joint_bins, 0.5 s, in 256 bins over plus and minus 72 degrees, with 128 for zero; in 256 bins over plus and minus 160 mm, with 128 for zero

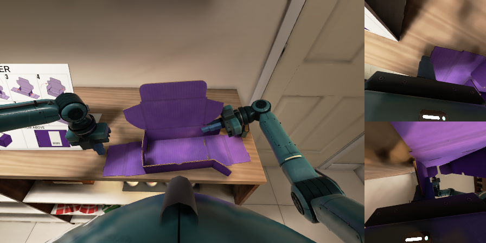R joints 32 16 -16 63 92 -91 92, 503 -90 51, -10 94 -34, -99 -11 0, 3. L joints 80 58 -103 104 79 -70 56, 426 282 25, 0 0 -100, 12 -99 0, 0. Torso joints 458. Base. Head -1 48. Camera 108 -1 525, 67 -1 -74, -1 -100 0

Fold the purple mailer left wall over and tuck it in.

128 128 128 128 128 128 128 0 128 126 124 125 128 132 128 0 127 128 128 128 128 128
